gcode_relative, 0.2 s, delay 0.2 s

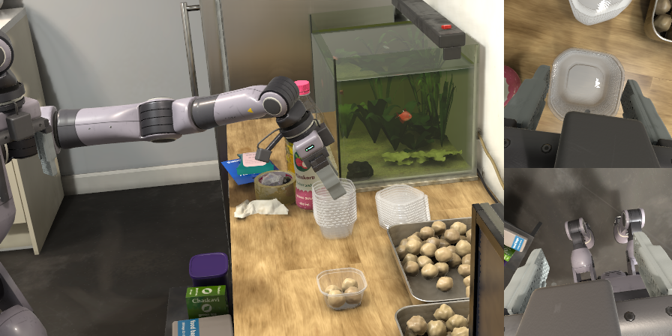R 400 51 285, 0 0 -100, 0 -100 0, 94. L 604 589 112, 31 31 -90, 73 -68 2, 79. Camera 1448 -483 748, -65 65 -40, 73 67 -9

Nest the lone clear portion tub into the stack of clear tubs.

T2 G91 G1 X-0.2 Y-0.2 Z-0.9 A0.0 B0.0 C0.0 S94.0
